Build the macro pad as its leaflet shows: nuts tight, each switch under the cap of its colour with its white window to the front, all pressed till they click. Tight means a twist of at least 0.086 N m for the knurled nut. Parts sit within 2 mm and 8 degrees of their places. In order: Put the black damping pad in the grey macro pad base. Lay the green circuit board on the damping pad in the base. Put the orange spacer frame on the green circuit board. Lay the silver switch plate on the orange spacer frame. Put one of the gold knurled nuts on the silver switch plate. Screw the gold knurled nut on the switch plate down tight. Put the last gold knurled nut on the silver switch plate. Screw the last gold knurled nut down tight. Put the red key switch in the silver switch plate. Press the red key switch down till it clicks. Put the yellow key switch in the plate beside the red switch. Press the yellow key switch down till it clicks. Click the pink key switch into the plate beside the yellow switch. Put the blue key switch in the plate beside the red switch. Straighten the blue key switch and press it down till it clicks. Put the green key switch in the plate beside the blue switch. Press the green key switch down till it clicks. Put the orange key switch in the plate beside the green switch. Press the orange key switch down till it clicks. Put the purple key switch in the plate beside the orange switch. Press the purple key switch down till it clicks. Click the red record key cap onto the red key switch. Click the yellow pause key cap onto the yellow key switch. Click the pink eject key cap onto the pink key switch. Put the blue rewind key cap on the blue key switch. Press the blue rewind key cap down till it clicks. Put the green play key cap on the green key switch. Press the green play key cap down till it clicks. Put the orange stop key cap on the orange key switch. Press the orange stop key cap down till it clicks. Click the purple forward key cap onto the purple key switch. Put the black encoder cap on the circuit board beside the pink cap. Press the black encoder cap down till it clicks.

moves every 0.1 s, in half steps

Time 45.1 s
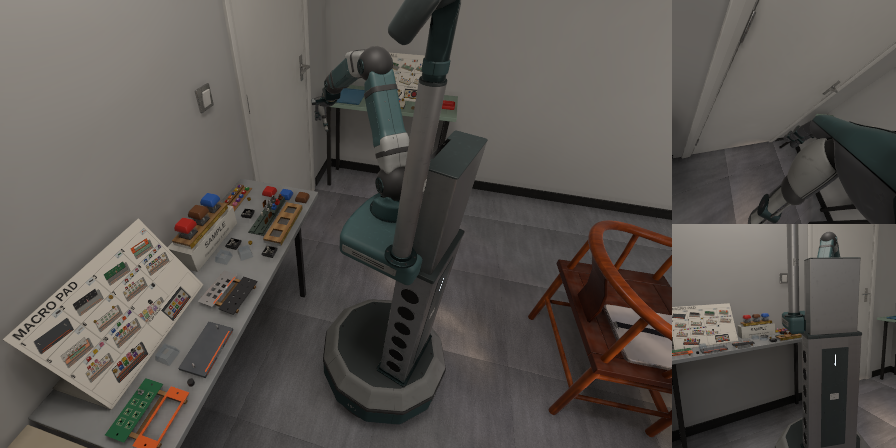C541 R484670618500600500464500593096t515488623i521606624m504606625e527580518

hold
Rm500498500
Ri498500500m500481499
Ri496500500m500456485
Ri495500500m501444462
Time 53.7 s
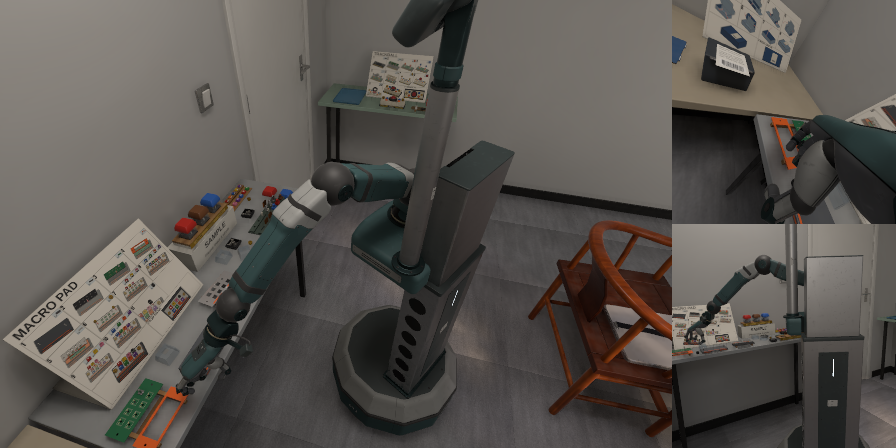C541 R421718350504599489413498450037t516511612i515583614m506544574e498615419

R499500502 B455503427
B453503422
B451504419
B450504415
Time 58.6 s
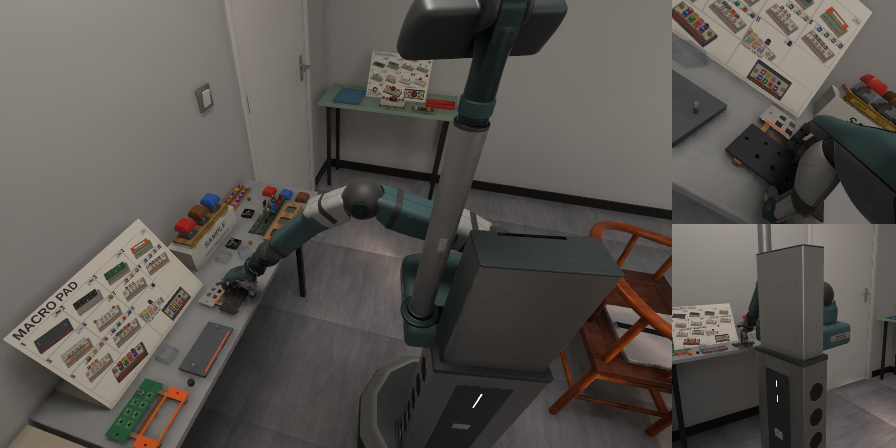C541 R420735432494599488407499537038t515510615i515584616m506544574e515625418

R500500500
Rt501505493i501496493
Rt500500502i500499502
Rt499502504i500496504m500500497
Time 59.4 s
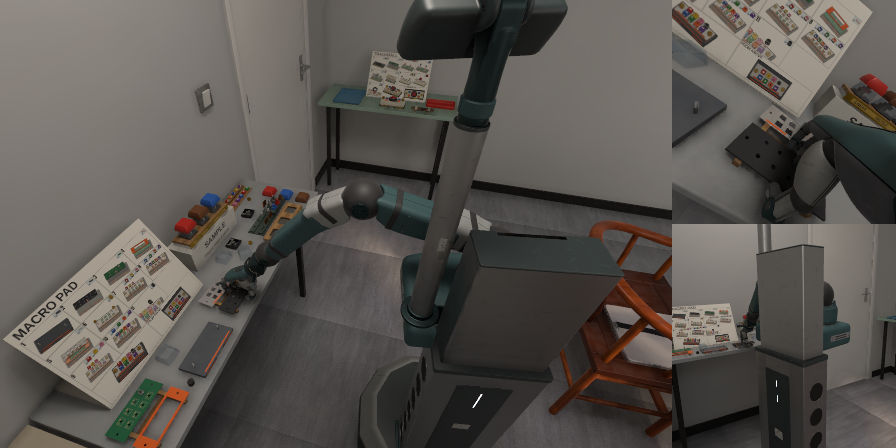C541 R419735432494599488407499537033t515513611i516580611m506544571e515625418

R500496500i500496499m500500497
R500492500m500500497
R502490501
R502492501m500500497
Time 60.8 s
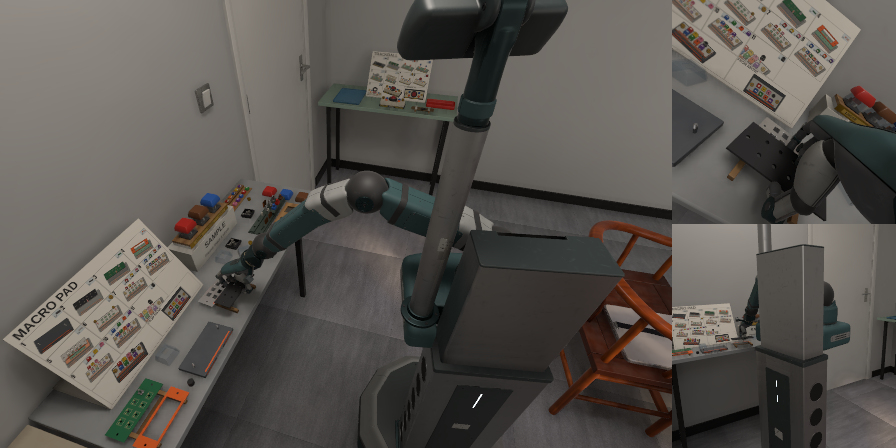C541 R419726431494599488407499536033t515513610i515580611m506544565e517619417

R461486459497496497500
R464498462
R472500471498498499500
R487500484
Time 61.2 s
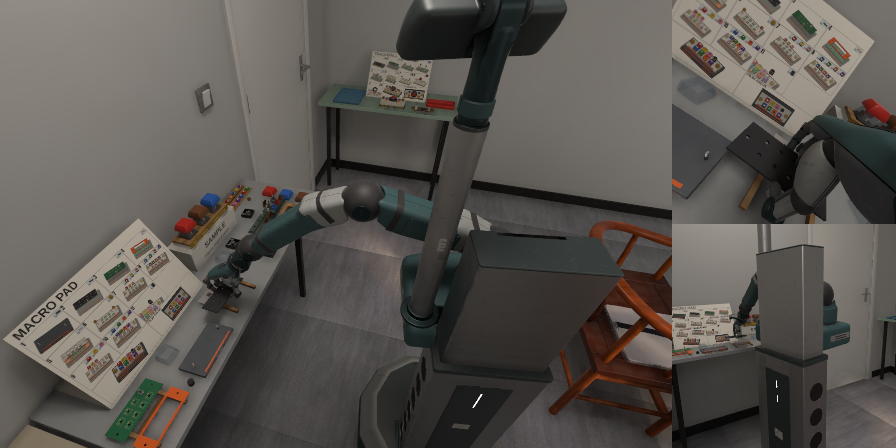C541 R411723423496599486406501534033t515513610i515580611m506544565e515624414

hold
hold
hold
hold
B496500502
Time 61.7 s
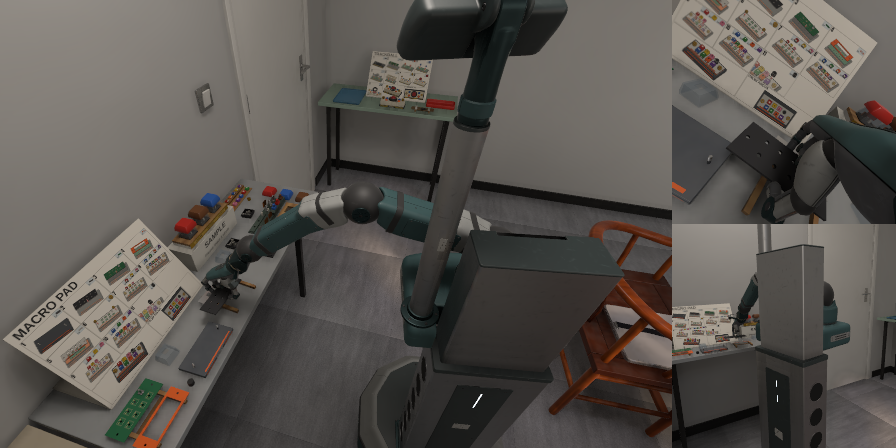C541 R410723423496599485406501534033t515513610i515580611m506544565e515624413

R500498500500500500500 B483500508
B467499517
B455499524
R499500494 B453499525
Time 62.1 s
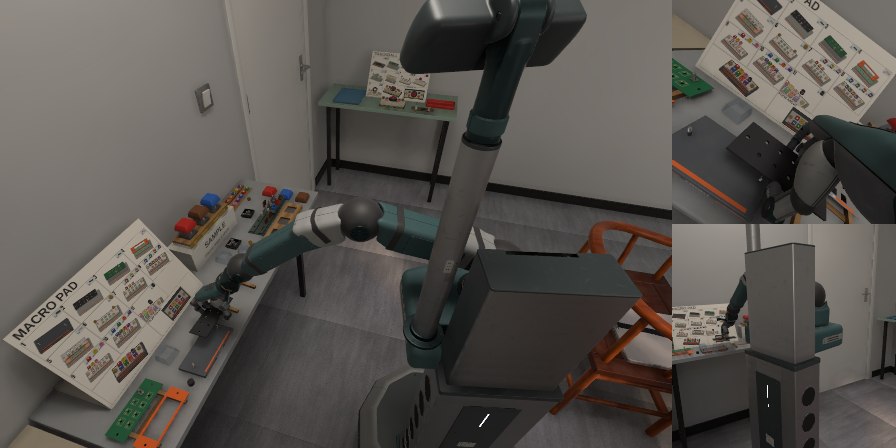C541 R408723400496599485404501529033t515513610i515580611m506544565e513624399

B459499521
B474499514
R502500504
hold
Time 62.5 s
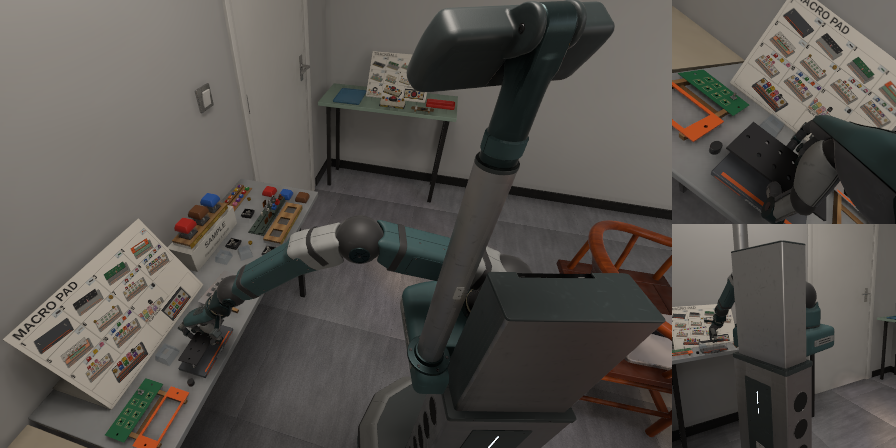C541 R407724385497599485403501526033t515513610i515580611m506544565e512624384

hold
hold
hold
hold
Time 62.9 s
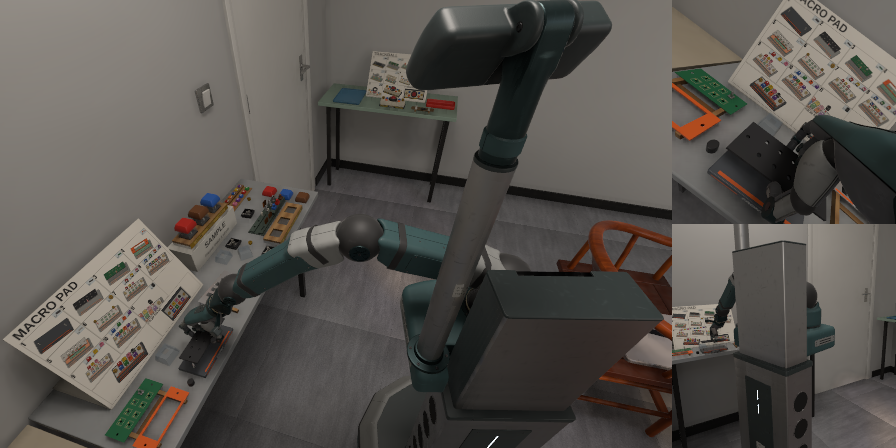C541 R407723385497599485404501526033t515513610i515580611m506544565e512624384

R500512503
R500522503
R500518503
hold
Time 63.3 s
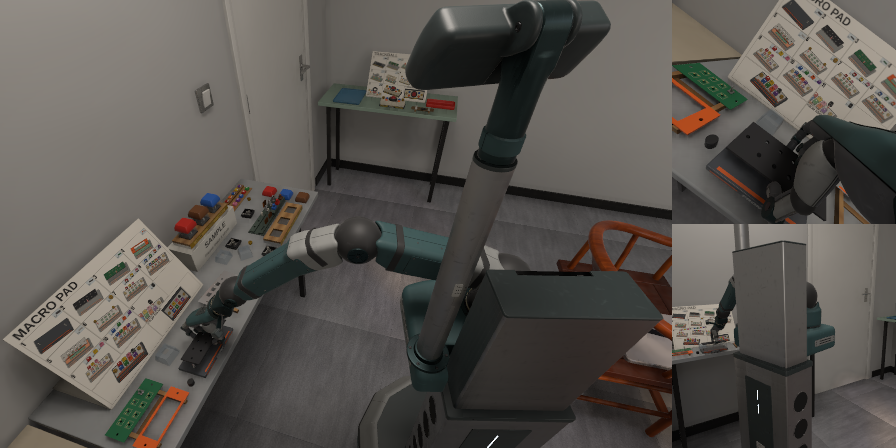C541 R407727386497599485404501526033t515513610i515580611m506544565e511626385

hold
hold
R501500498
R501500498
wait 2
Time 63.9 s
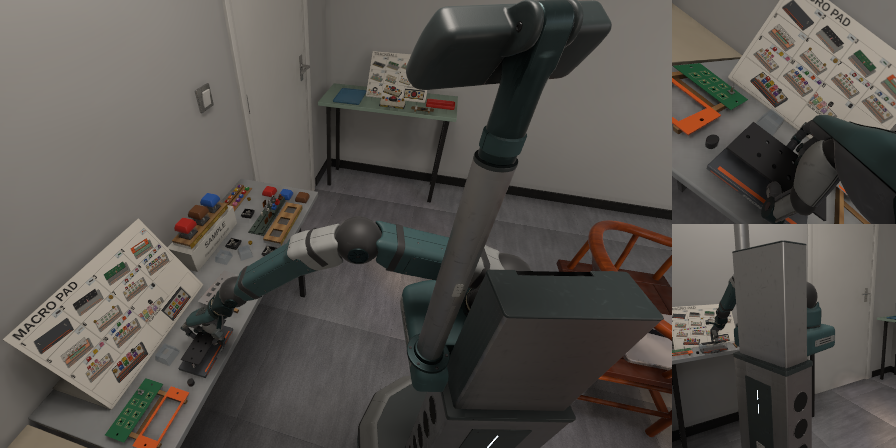C541 R407727386497599485404501526033t515513610i515580611m506544565e511626385

R500512497
R501522496
R501520496
hold
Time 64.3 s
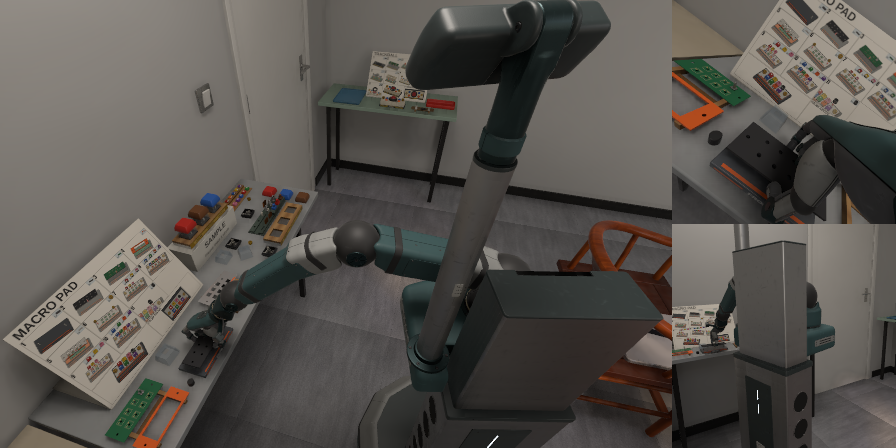C541 R407730385497599485404501526033t515513610i515580611m506544565e510629384

hold
hold
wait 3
R499504502
R499506502499502502500
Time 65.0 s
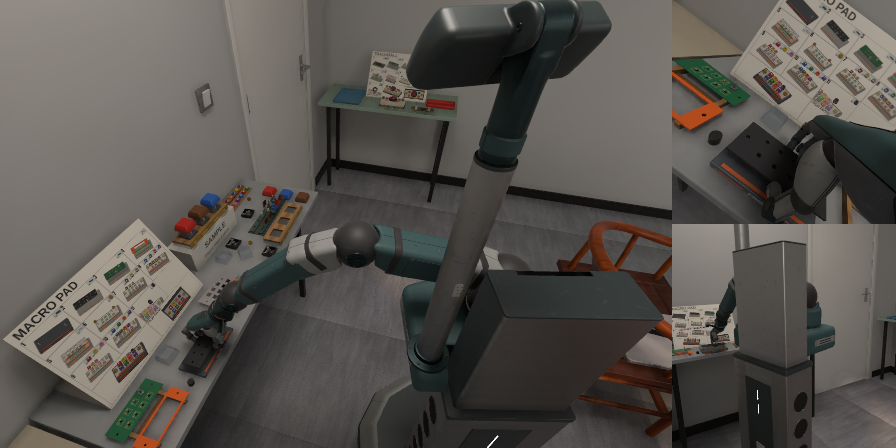C541 R407730385497599485404501526033t515513610i515580611m506544565e510629384

R499508502
R502506501
R502504501
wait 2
R500500500
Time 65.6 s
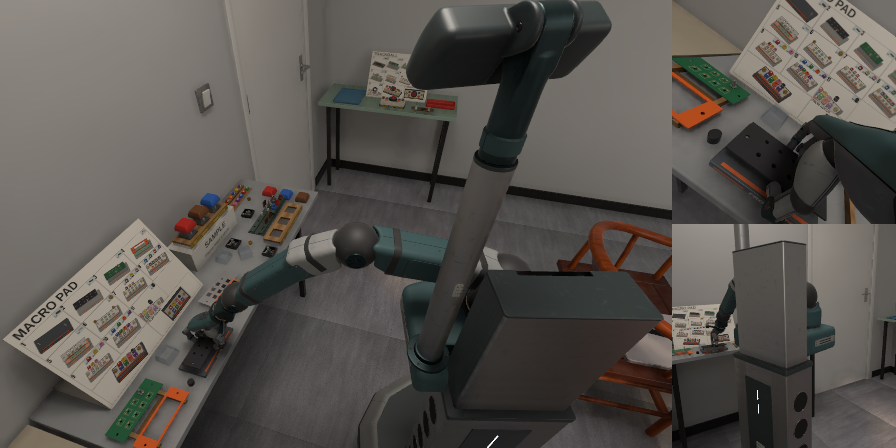C541 R407731385496599485404500527033t516514610i515580611m506544565e510630384

hold
R502500501
hold
R500500500
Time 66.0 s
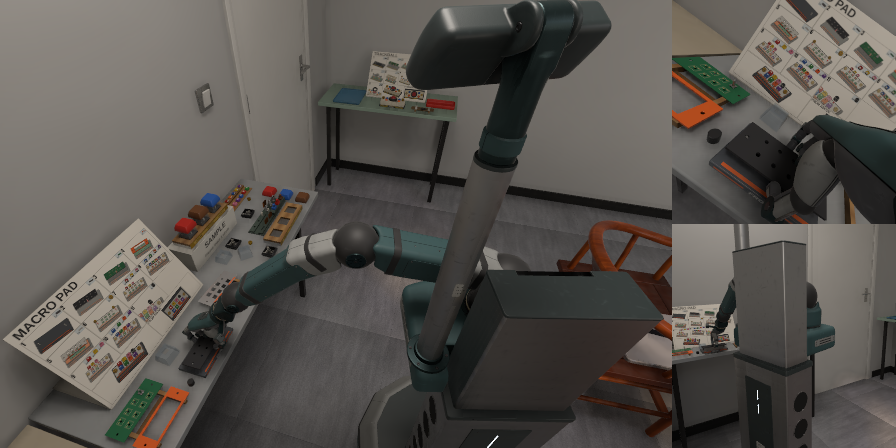C541 R407732385496599485404500527033t516514610i515580611m506544565e510630384

hold
hold
R502502501
R500506500
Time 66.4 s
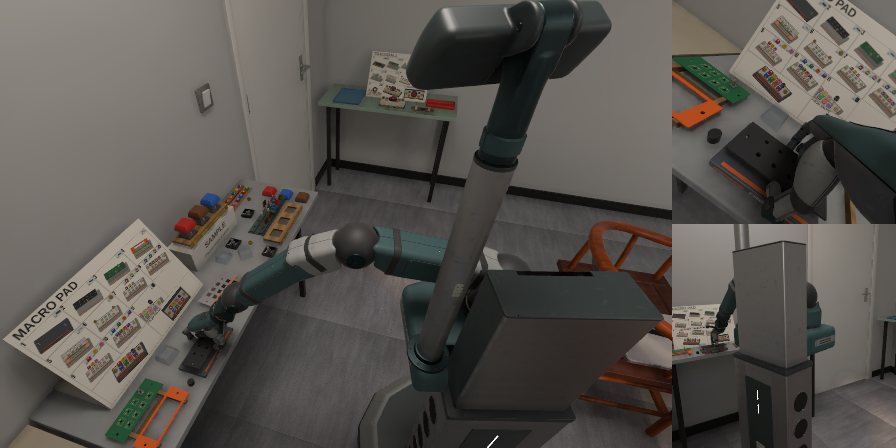C541 R407732385496599485404500527033t516514610i515580611m506544565e510630384

R500506500
R500506500
hold
R498500499
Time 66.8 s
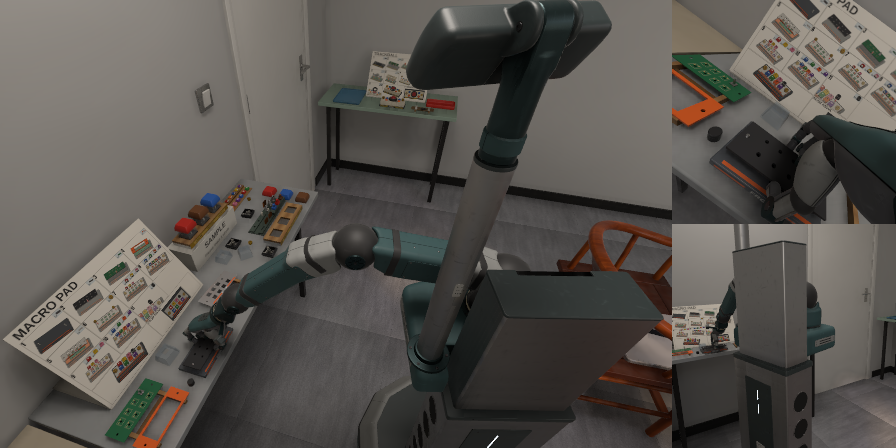C541 R407733385496599485404500527033t516514610i515580611m506544565e510631384

R501500498
hold
R502500501
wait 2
R500502500
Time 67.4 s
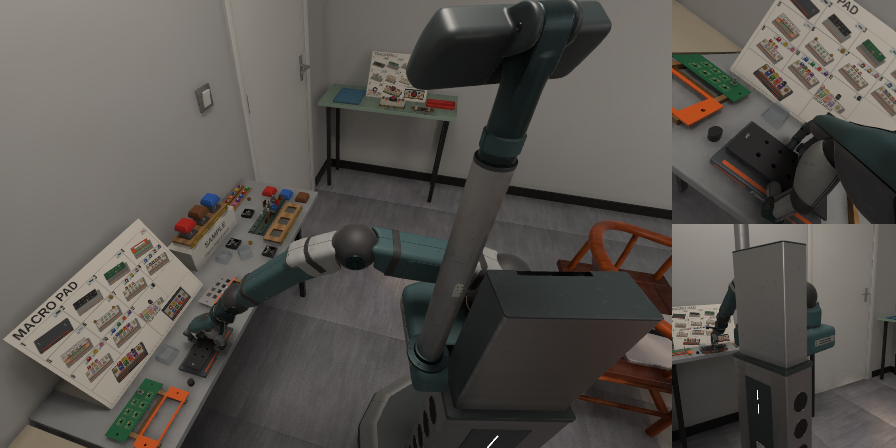C541 R407733385496599485404500527033t516514610i515580611m506544565e510631384

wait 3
R500500500t499502500i500498500
R500498500t499500500i500499500
Rt500498503i500502504
R500496500t500498505i500504506
R500494500
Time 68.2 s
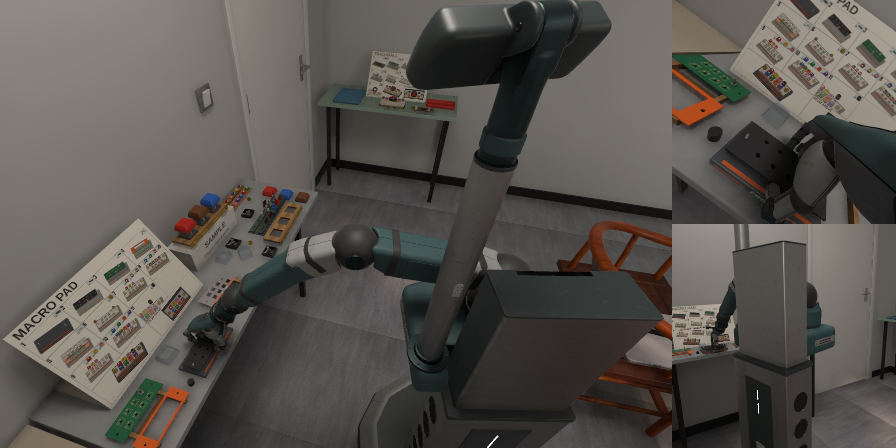C541 R407733385496599484404500527036t515512612i515582613m506544565e510631384

R500492500t500499503i500502503m500500501
R501490498t500498502m500499505
R501488498m500500506
R500486500m500500506
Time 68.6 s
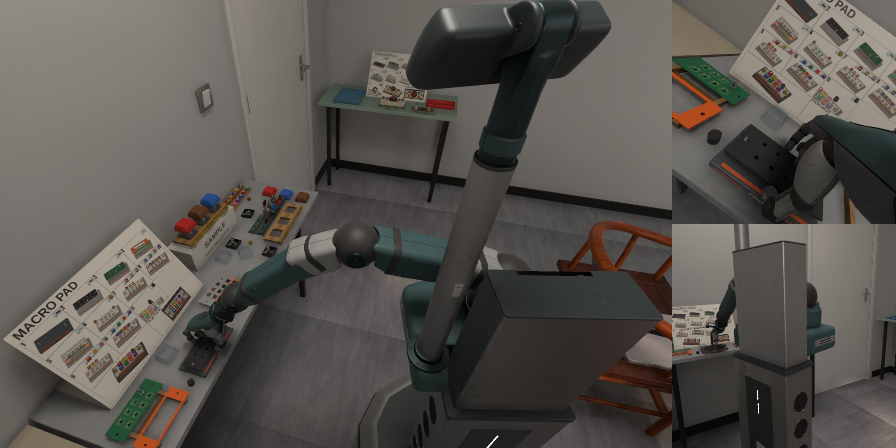C541 R407731385496599484404500527039t516510616i515585617m506543569e510629384

R500488500m500500505
R500492500m500500503
R500494500m500500502
hold
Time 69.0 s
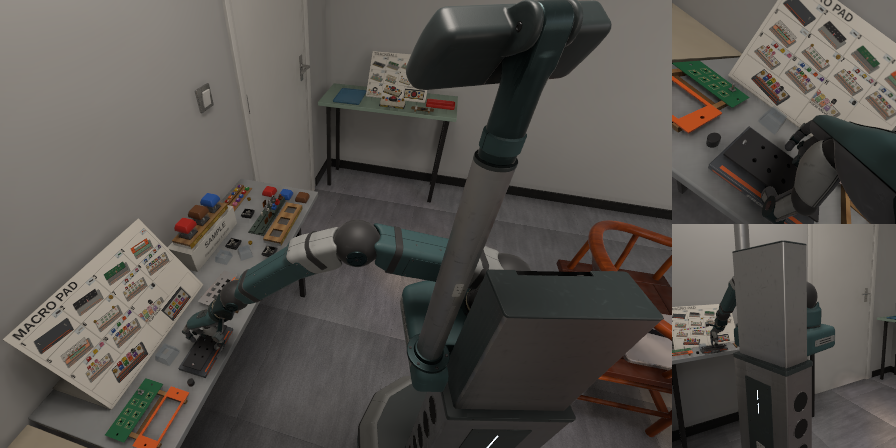C541 R407729385496599484404500527040t516509617i515585617m506543574e511628384

hold
hold
hold
hold
R497498487t500499500
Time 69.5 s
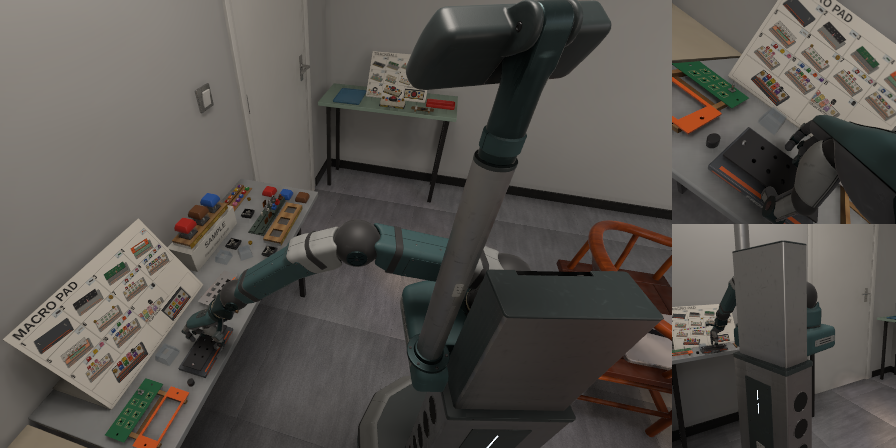C541 R407729385496599484404500527040t515509617i515585617m506543574e511628384

R494498476497500500500
R490502465496500502500
R490506463496500502500
R491510467496500502500
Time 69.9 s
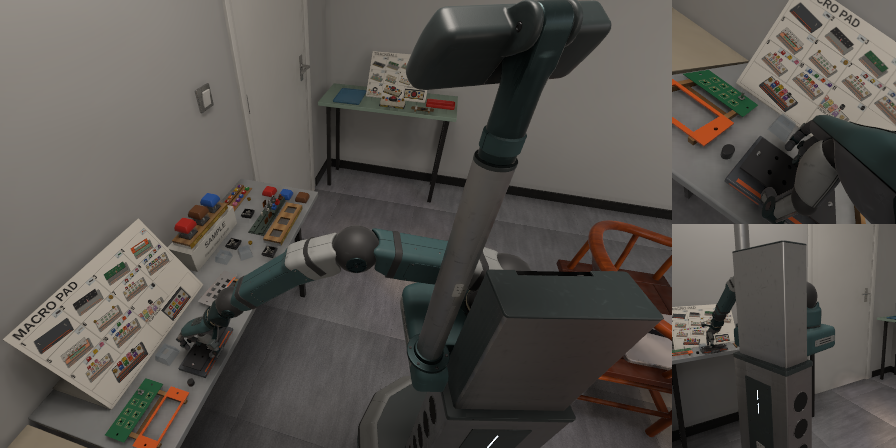C541 R404730378495598482404500527041t516508617i515585617m506543574e510630382

R494512476
R496508486499500502500
hold
hold
hold
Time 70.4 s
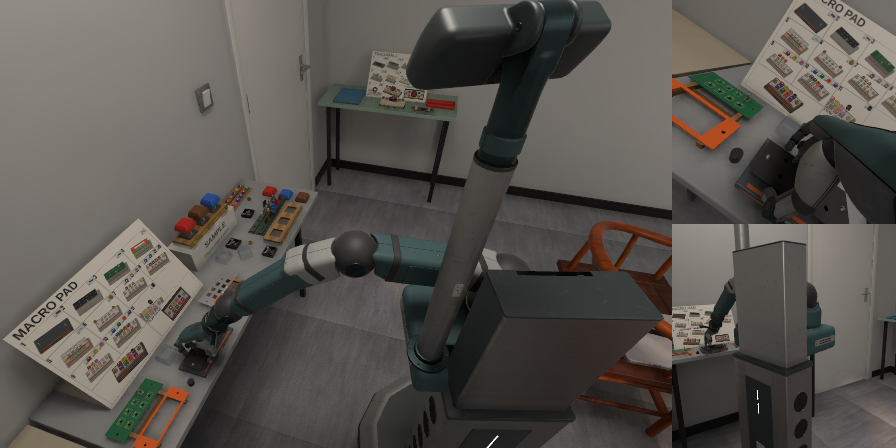C541 R404731376495598481404500527040t516508616i515585617m506543574e509632380

hold
Rt500504494i500496494
Rt500504500i500497500m500500499
Rt500502498i500497495m500501500
Rt500501500i500499500m500501500
Rt500502498i501498498m500500498
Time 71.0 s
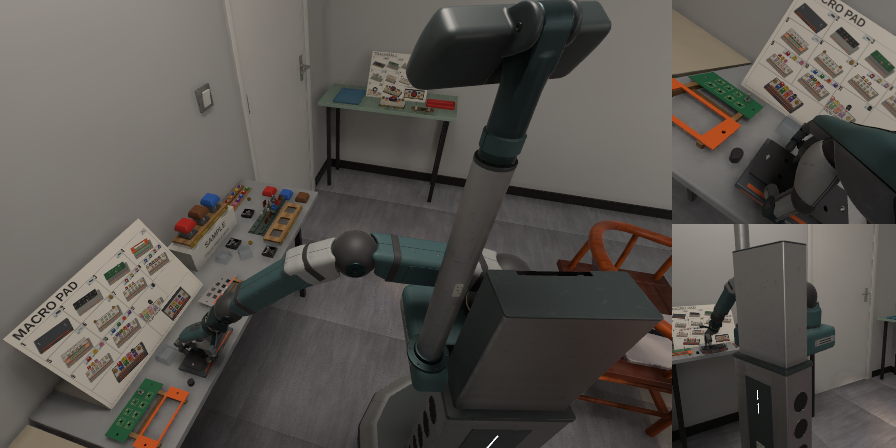C541 R404731376495598481404500527035t516512614i515581613m506544574e509632380

Rt500500499i500501500m500499500
R500502500t500501500i500498499m500499499
R500506500m500500498
R500510500m500500497
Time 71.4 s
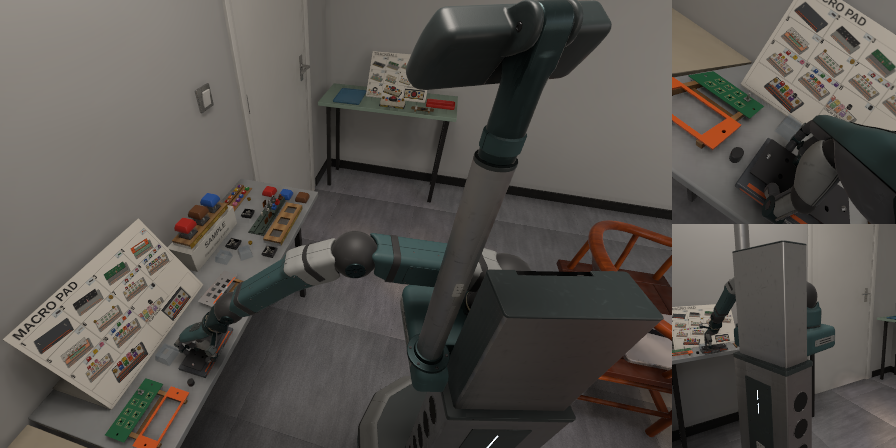C541 R404732376495598481404500527034t516513613i515580613m506543572e509633380

R501512498t500501499m500500497
R501508498m500500497
hold
Ri500498499
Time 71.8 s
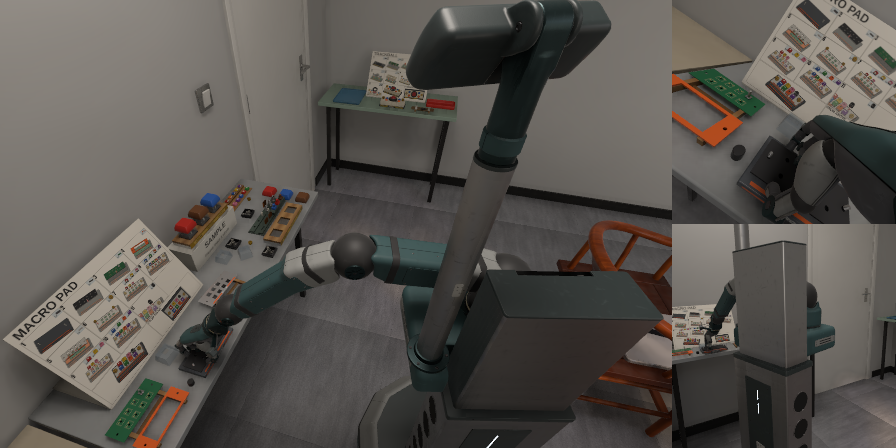C541 R404733376495598481404500527033t515514612i515580613m506544569e509634380

Rt500501500
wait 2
Ri501499500
R500498500t500498502i500501503m500500503
R500496500t500496503i500504505m500500505
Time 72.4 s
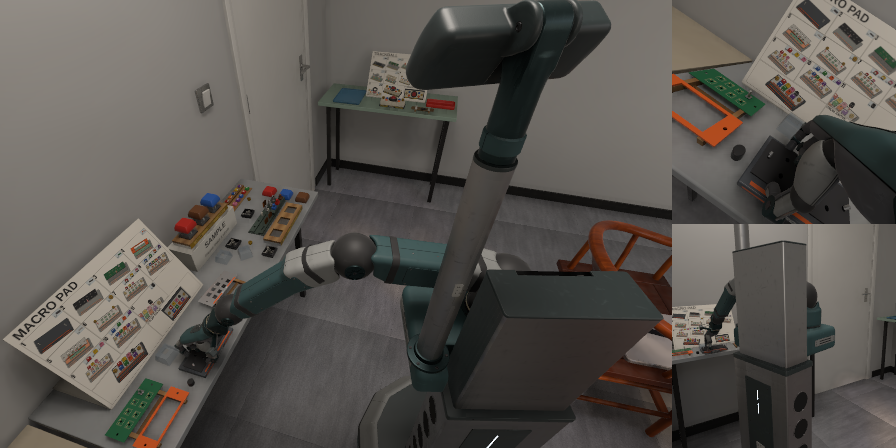C541 R404733376495598481404500527033t515514613i515580612m506544568e509634380

R500494500i500505505m500500506
R502494501t499497502
R502492501t500497502i500501501
R500490500t500498501
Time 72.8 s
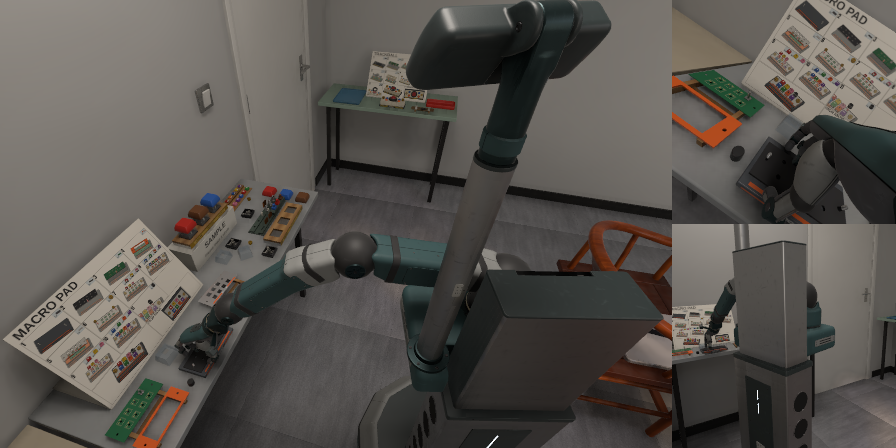C541 R404732376495598481404500527040t515509616i515585618m506543575e509633380

R500488500
R500488500
R500488500
R500492500
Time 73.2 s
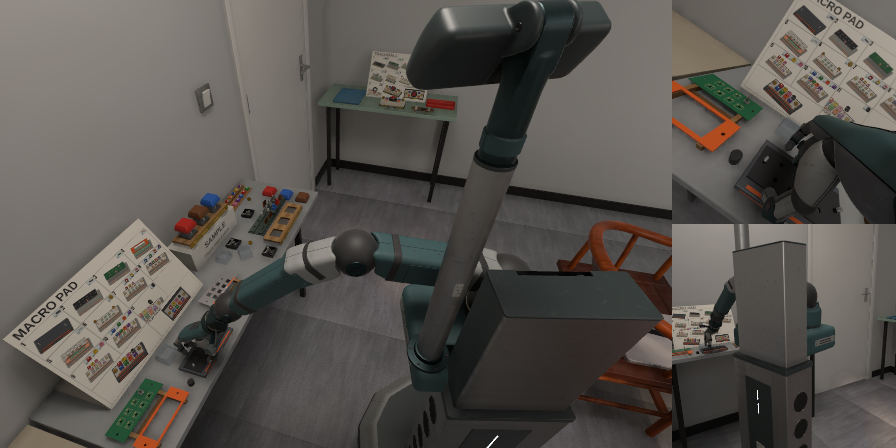C541 R404730376495598481404500527041t515508617i515585618m506543575e510631380

R501494498
hold
R500496500
hold
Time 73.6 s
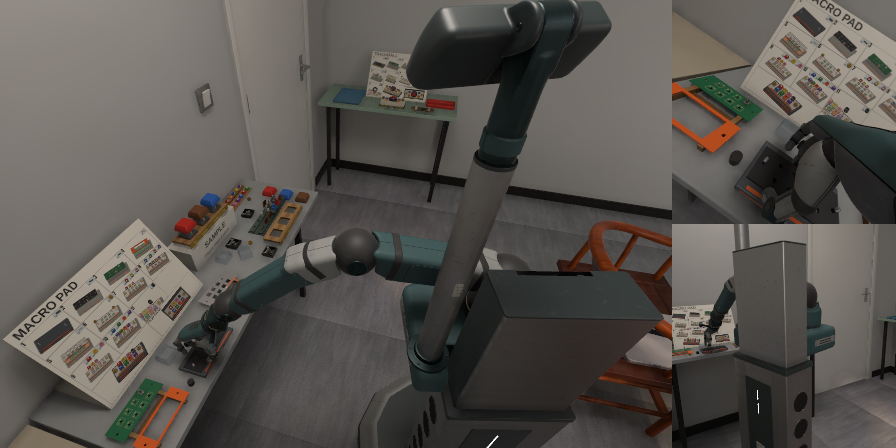C541 R404729376495598481404500527041t515508617i515585618m506543575e510631380

hold
hold
R500508500
R500518500
R500524500
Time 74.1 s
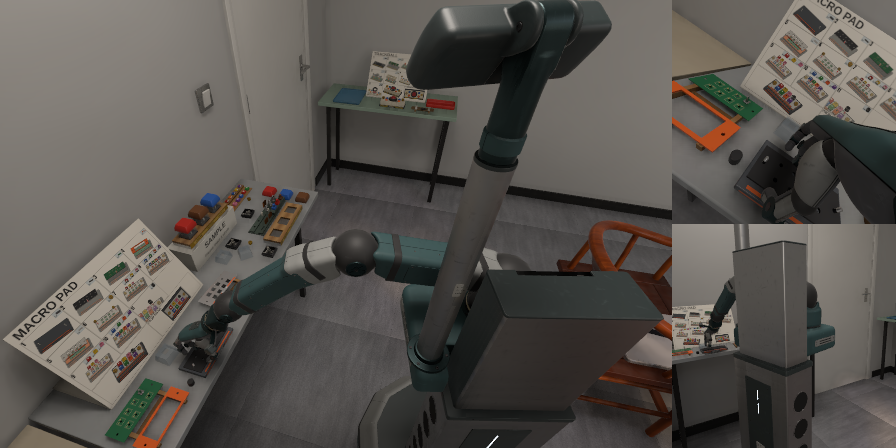C541 R404730376495598481404500527041t515508617i515585618m506543575e510632380

R503526500
R503516500
hold
R500512500t499500501
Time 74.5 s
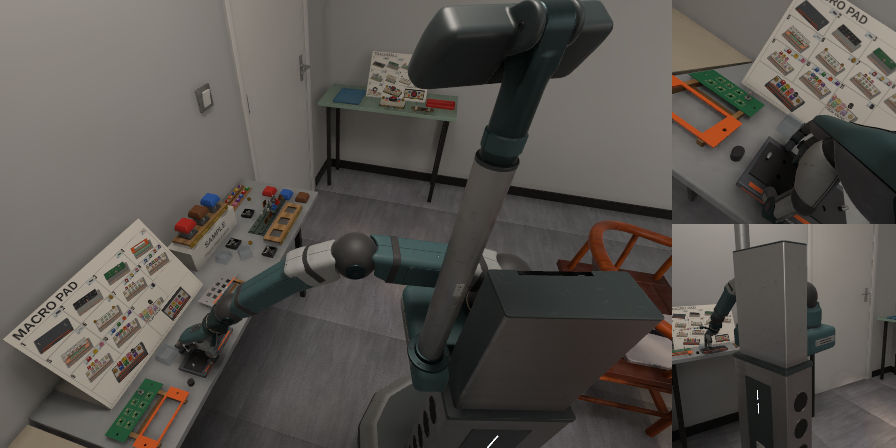C541 R404732376495598481404500527040t516509616i515585618m506543575e509634380

hold
Rt499500501
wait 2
Rt500504495i500496494
Rt500503500i500497500m500500499
Rt500504500i500497500m500500497
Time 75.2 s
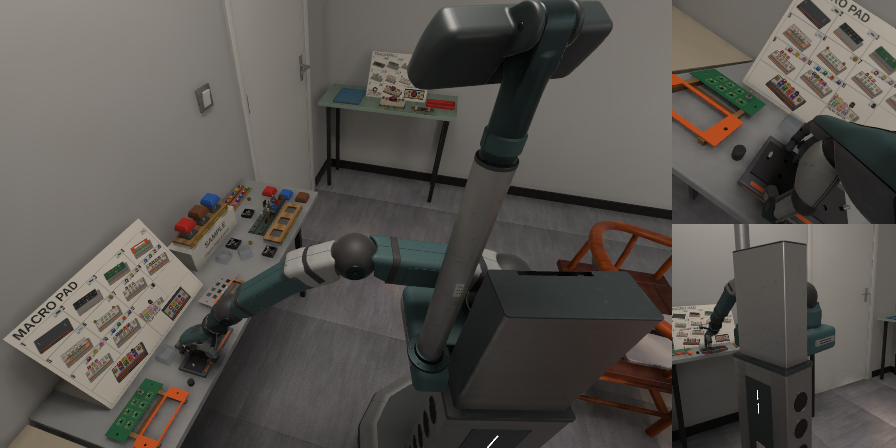C541 R404733375495598481404501527037t515511614i515582614m506543575e509634380

Rt500503500i500498500
R502508501m500500497
R502504501m500500497
R500502503m500500497
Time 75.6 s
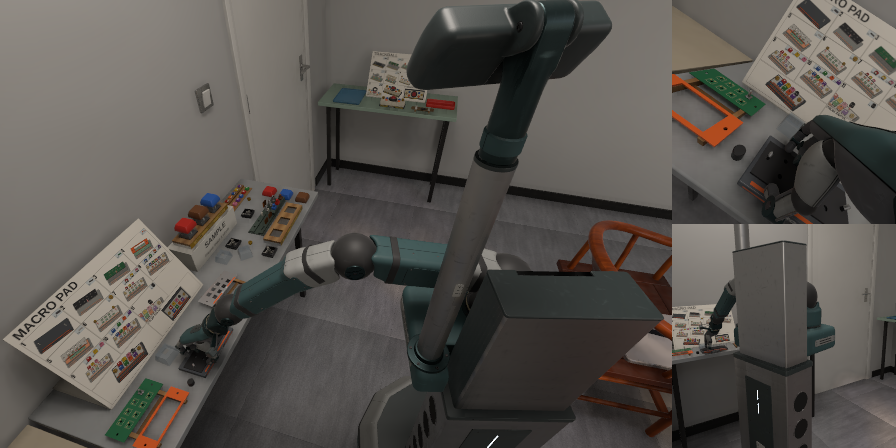C541 R404733376495598481404500527034t516512613i515580615m506544571e509634380

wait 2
Rt499501500m500500499
R500500500
Rt499500500i500501500m500500501
R500498500t500498502i500503502m500500503
R500496500t500497502i500505503m500500505
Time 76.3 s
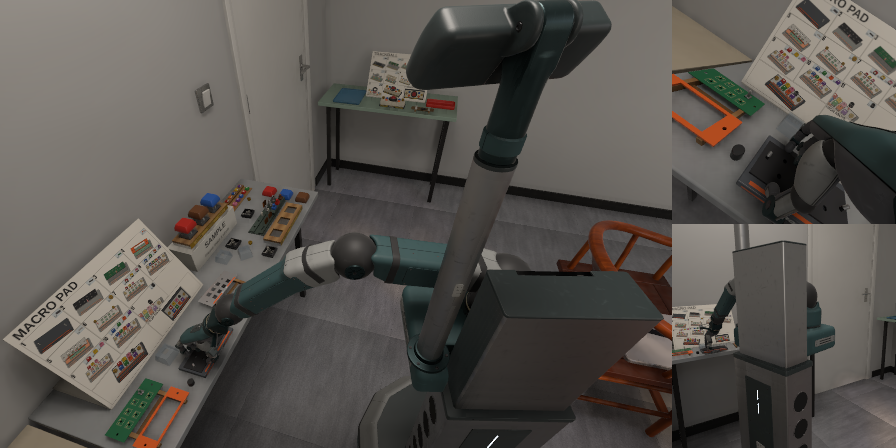C541 R404733376495598481404500527034t515513614i515581615m506543570e509634380

R500496500t500495503m500500505
R500494500
R500494500
R500492500
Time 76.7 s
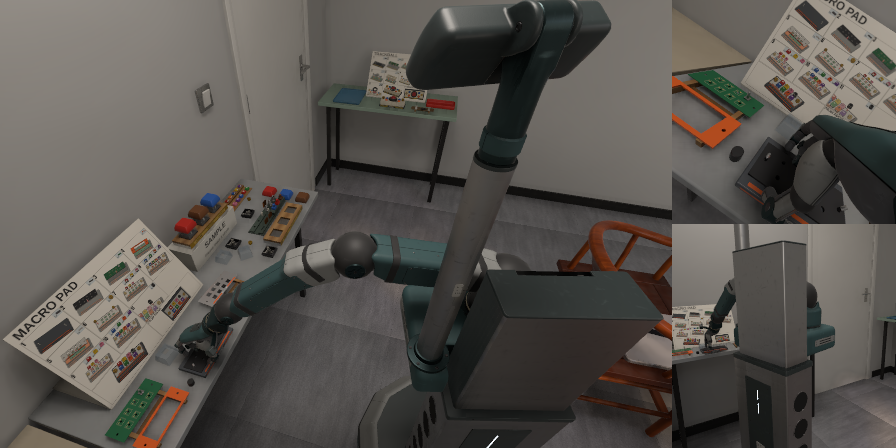C541 R404732376495598481404500527040t515509617i515585617m506543574e509633380

R501488498
R501486498
R500488500
R500490500
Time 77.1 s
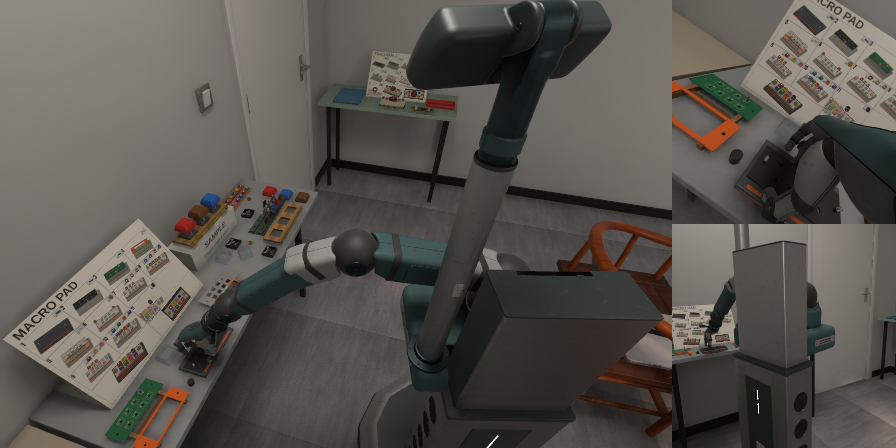C541 R404730376495598481404500527041t515508617i515585617m506543574e510631380

R500492500
hold
hold
hold
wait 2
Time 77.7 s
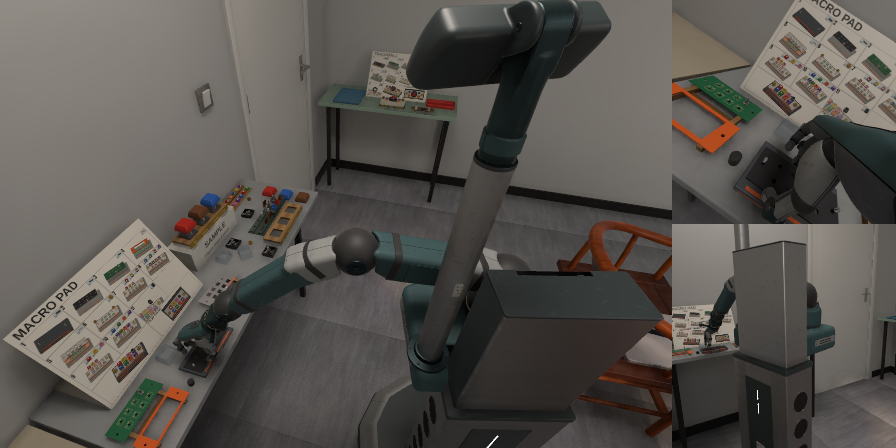C541 R404729376495598481404500527041t515508617i515585617m506543574e510631380

R502478501
R502460501
R500450500
R500460500
